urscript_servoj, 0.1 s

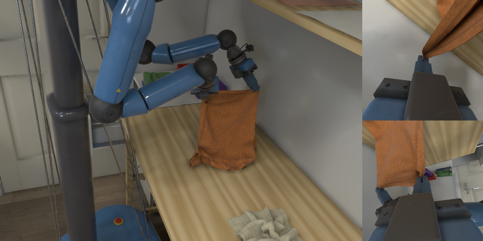R joints 1 -26 136 34 -84 119, 351 -95 1072, 39 55 -74, -88 47 -11, 3. L joints -32 17 94 3 -74 -137, 577 -103 1072, 49 -36 -79, -7 89 -45, 3. Torso joints 839. Base. Camera -272 -1072 1665, 41 75 -52, 89 -44 7
servoj([0.0135, -0.4559, 2.3822, 0.5930, -1.4732, 2.0837]) # right
rq_move(246) # right
servoj([-0.5506, 0.3044, 1.6370, 0.0541, -1.2830, -2.3923]) # left
rq_move(248) # left
set_torso([0.839])
set_base([0.000, 0.000, 0.0000])

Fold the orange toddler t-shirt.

servoj([-0.0177, -0.4676, 2.3755, 0.5732, -1.4329, 2.1120]) # right
rq_move(240) # right
servoj([-0.5386, 0.2940, 1.6383, 0.0676, -1.2753, -2.4130]) # left
rq_move(255) # left
